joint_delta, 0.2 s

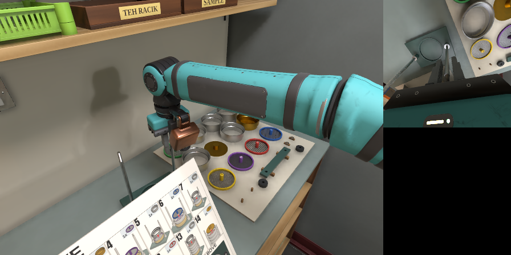R joints -16 10 85 0 85 -163, 733 195 986, 0 0 -100, -1 -100 0, 23. Base. Camera 252 413 1407, 71 -43 -56, -54 -84 -3

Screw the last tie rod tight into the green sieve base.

R500500500500500495500 B500500500
